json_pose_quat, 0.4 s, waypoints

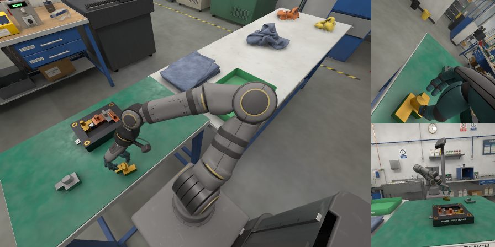R 320 107 64, 0 0 -100, 25 97 0, 28, tips 13 19 105, 20 59 105, 6 60 105. Base. Camera -7 106 599, 44 -43 -79, -70 -71 0
{"arm": {"position": [0.320, 0.107, 0.064], "rotation": [0.002, 0.128, 0.992, -0.001], "gripper": 0.028, "thumb": [0.013, 0.019, 0.105], "index": [0.020, 0.059, 0.105], "middle": [0.006, 0.060, 0.105]}, "base": [0.000, 0.000, 0.000]}

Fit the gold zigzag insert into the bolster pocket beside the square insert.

{"arm": {"position": [0.321, 0.107, 0.034], "rotation": [0.003, 0.130, 0.991, 0.001], "gripper": 0.020, "thumb": [0.013, 0.025, 0.105], "index": [0.020, 0.053, 0.105], "middle": [0.006, 0.055, 0.105]}, "base": [0.000, 0.000, -0.001]}
